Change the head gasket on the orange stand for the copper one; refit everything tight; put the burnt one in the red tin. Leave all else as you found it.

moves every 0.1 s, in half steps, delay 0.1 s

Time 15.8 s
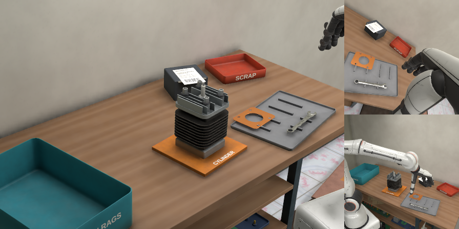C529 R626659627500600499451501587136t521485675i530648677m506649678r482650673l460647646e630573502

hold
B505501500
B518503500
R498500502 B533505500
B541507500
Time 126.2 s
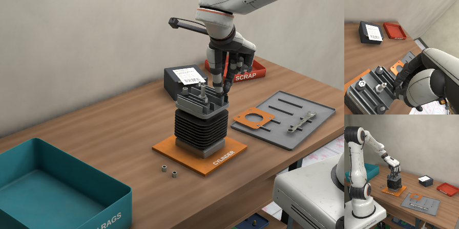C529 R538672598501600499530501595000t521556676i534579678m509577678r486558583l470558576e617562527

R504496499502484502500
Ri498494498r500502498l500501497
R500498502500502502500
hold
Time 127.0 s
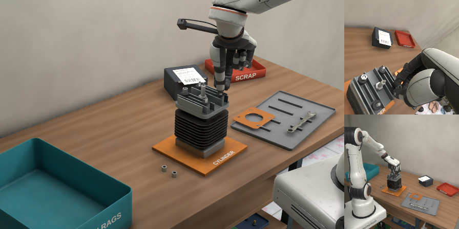C529 R538670598500600500523500597000t521556676i534579678m509577678r485561580l469559572e620562525

hold
R502498502
hold
R502496500
R500492498
R497482496500504500500
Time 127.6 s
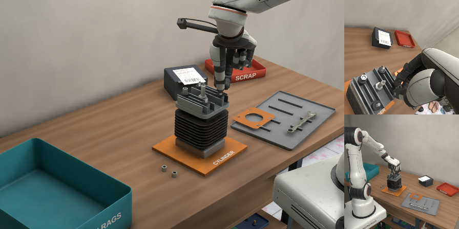C529 R538670598500600500523500597000t521556676i534579678m509577678r485561580l469559572e620562525

R489474494500506500500
R471468485500510500500
R453472475500514500500
R432480467500516500500
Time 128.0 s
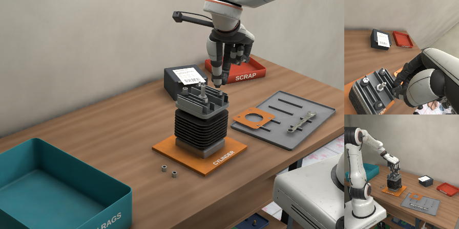C529 R535665596499600500528500596000t521556676i534579678m509577678r485561580l469559572e619562526

R416490461498518498500
R410496458498518498500
R408500459498518500500
R408504459498518502500
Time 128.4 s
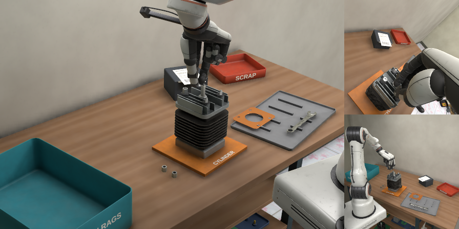C529 R515662587501600500542499591000t521556676i534579678m509577678r485561580l469559572e597565531

R414510460498518502500
R428524468498518500500
R443544475498518502500
R465568484498518502500
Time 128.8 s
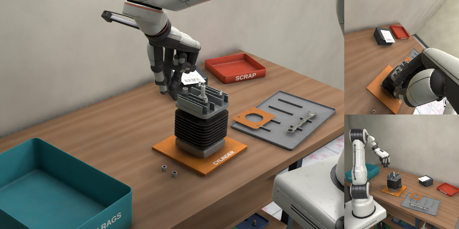C529 R499664580501600501553499585000t521556676i534579678m509577678r485561580l469559572e583570532

R485586492498518502500
R496596499498518502500
R500602500498520502500
R502604500498520502500
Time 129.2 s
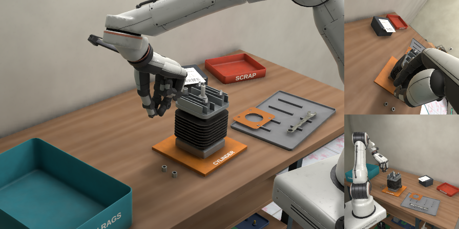C529 R493685577500600500566500575000t521556676i534579678m509577678r485561580l469559572e567580534

R502602502500518502500
R502594502500516500500
R502588500498514500500
R502570500498512502500
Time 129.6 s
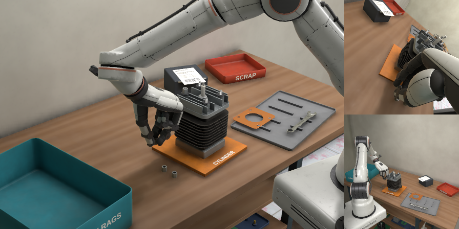C529 R493707578501600500576499565000t521556676i534579678m509577678r485561580l469559572e557590537

R502550500500508502500
R502532500
R504518499
R504508499
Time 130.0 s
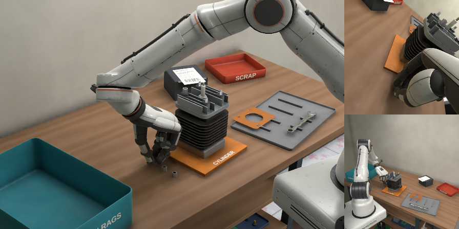C529 R493718578500600500579500561000t521556676i534579678m509577678r485561580l469559572e553594538

R502504500
hold
hold
R504498499t501509497
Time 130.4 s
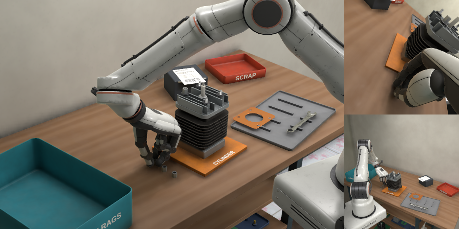C529 R493719578500600500579500562000t521556676i534579678m509577678r485561580l469559572e553594538

Rt500504499i499497499m500498499
Rt500499500i500501500m500501500
hold
Rt500499500i500502500m500502500
Rt500498500i500502500m500502500
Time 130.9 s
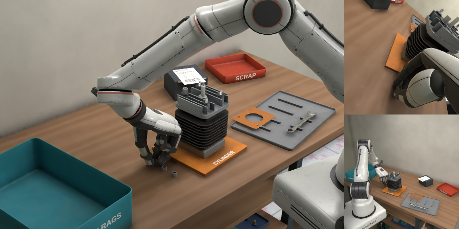C529 R493719578500600500579500562004t521555677i534581678m509579678r485561580l469559572e553594538

Rt500497500i500503500m500504500
Ri500503500
hold
Rt500498500i500499500r501500504l499499502
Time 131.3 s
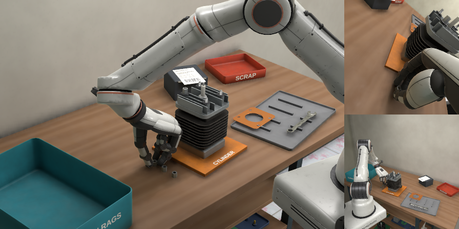C529 R493719578500600500579500562010t521552677i534584678m509582678r485561580l469559572e553594538

Rr501497508l500497507
R502496500r501498505l500498505
R502490500r500497508l501498508
R502480500500502500500t500495500i500504500m500505500r500498507l500500504
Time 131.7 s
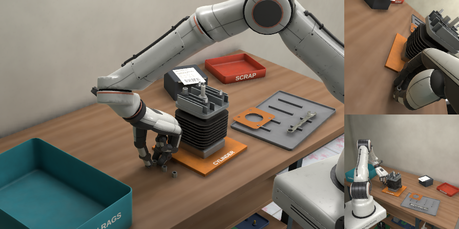C529 R493718578500600500579500562011t521550677i534583678m509583678r486559586l468557577e553594538

R502472500500506500500t500499500i500501500m500501500l501501504
R502460500500512500500t500498500i500502500m500502500l501500502
R502450500500516500500l501500502
R502442502500524500500t500499500
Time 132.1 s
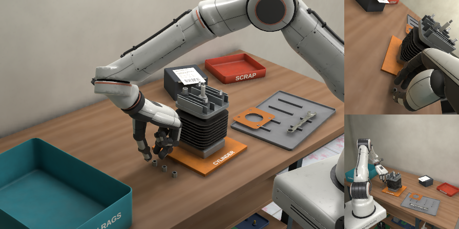C529 R493711577500600500583500556015t521548677i534585678m509585678r486557593l469557582e555592538

R504440501500530500500r500500501l501499501
R502438502498536500500l501499501
R502436502498538500500
R502438502500538500500
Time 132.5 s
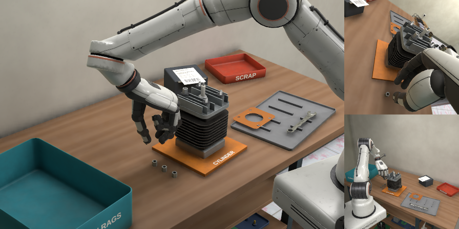C529 R493698578499600500593501536016t521548677i534585678m509585678r486557594l470556584e556591540

R502438502500538500500l500500501
R504440501498538498500
R505438503498538498500
R502438502500538500500
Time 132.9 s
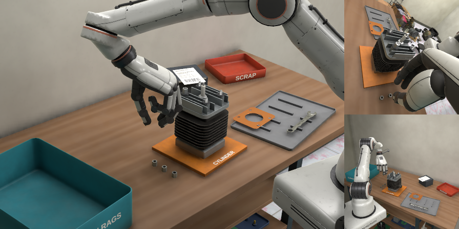C529 R494683578500600500600501504016t521548677i534585678m509585678r486557594l470556585e557591544

R502440502500538500500
R505440503498538498500
R507440503498538498500
R512448508500538500500
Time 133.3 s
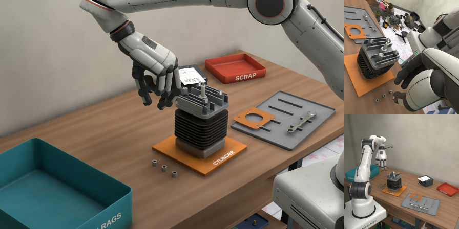C529 R494672579500600500598500479016t521548677i534585678m509585678r486557594l470556585e557592547

R516456513500538500500
R524468522498538500500
R532480531498538498500
R539490538500538498500
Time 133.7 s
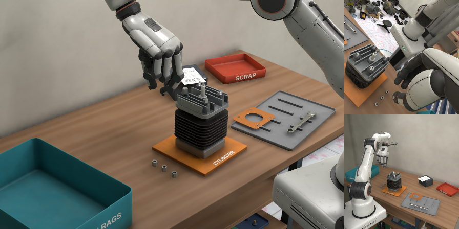C529 R497663583499600500588500452016t521548677i534585678m509585678r486557594l470556585e560591551

R541496542500538500500
R546498543500538500500
R546498545500538500500
R541500540500538500500
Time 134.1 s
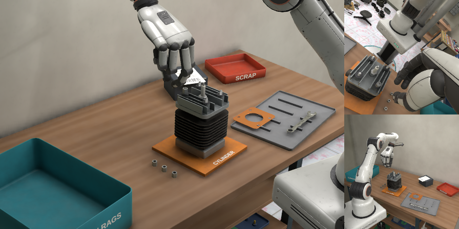C529 R506663592500600500570500429016t521548677i534585678m509585678r486557594l470556585e566589558

R536504534500538500500
R529510528500536502500
R521514519500536502500
R514516510500532500500
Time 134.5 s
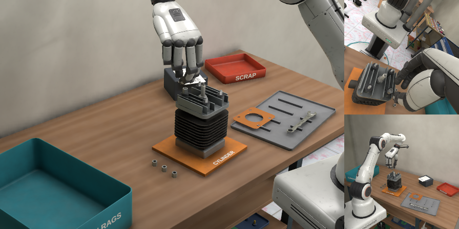C529 R512664599500600500547500412016t521548677i534585678m509585678r486557594l470556585e572586562

R507516505500526500500
R504512501500518502500
R504508499500512502500
R504502499500506502500
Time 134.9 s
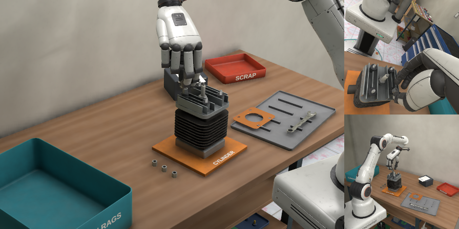C529 R513668600500600500531500405016t521548677i534585678m509585678r486557594l470556585e575585564

hold
hold
Rt500501500i500499500m500499500
R502506498t501503499i499498499m500498499r499500499l500500499
R502512498t500501500i500499500m500499500r499500500l501500500
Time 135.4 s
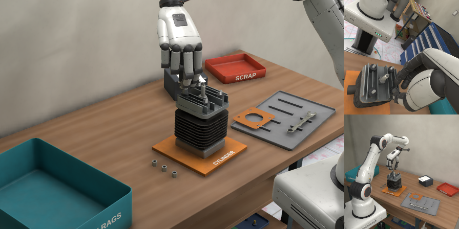C529 R513668600500600500529500404016t521548677i534585678m509585678r486557594l470556585e576584564

R504516497
R504516499t500501500i500498500m500498500
R504512499t500504500i500495500m500495500
R502510500i500495500m500495500
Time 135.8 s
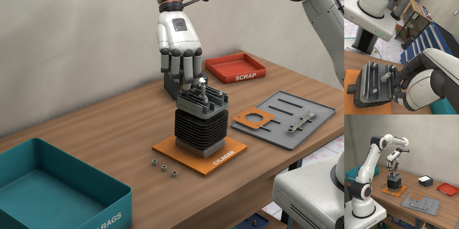C529 R513672600500600500529500404012t521549676i534583678m509583678r486557594l470556585e575585565

Rt500504500i500495500m500495500
Rt500504500i500494500m500495500
Rt500504500i500494500m501500500
R504500499500494502500t500502499i499498499m500499499r500500499
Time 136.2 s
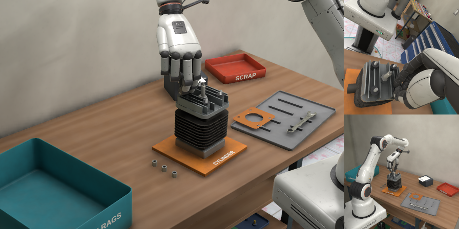C529 R513673600500600500529500404004t521553677i534578679m509578678r486557594l470556585e575585565

R502500500500470502500t501506497i498498498m500498498r500501497l500500497
R502498498500444500500t501510496i498496497m499495497r500500496
R502498498502422498500m500496498r500500496l501500496
R501498496502406498500i499494498r500500496l501501496
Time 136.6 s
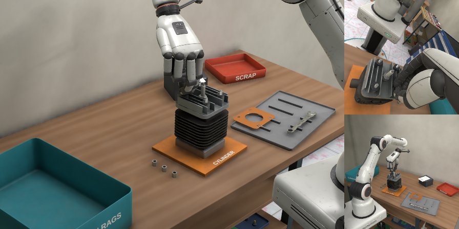C529 R513674600499600499555500417001t522554676i534578678m509577677r486557591l470556582e570587563

R501496496502398500500r500500496
R501496496502394500500r500501496l501501497
R501496496504392497500r500501496l500501497
R501496496504390497500
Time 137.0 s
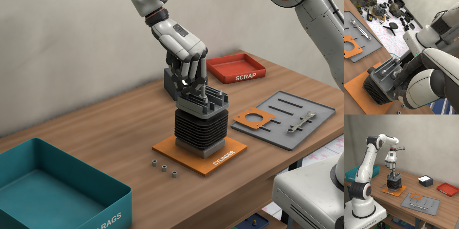C529 R513674600498600499598501478001t522554676i534577678m509577677r486557586l470557578e569583552

R503496495504388499500r500501496l500501497
R504496497504392499500
R504496499504392501500t499509497m500501500r500501497l500501497
R504496497502388502500r500502498
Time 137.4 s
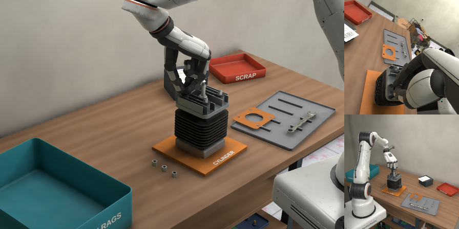C529 R513674599500600499588501547000t523555676i534578678m509575676r486558582l469558575e577575543

R504496497502390502500
R504496499502396502500i498494498m500499500r499502498l500501499
R504494499503400504500
R504494499503398504500
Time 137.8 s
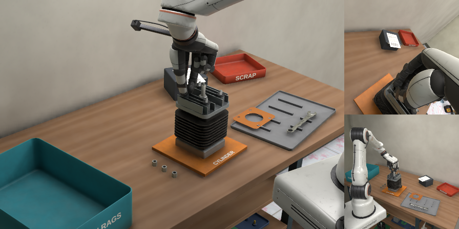C529 R514674599501600499516501599000t522555676i534577678m509576676r486560580l469560573e603564532

R504494501503410504500t500504499i499497499
R504496501501426504500t500499500i500499500m500500499r501500501
R502494502501448504500i500501500m500501500
R502490502501476504500t500498500i500501500m500502500
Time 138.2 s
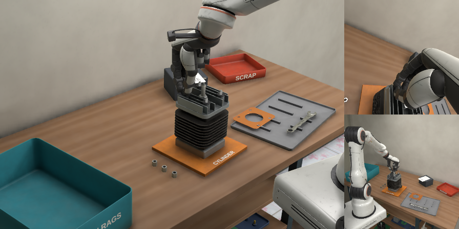C529 R514674599501600499454501589002t522554676i534579679m508576676r486560580l468560572e615562528

R502484500t500498499i500502499m500503500l500499500
R502480500t500498500i500503500m500503500
R502484500500516502500i500503500m500503500
R502492500500542500500i500504500m500503501r499500504l500500504
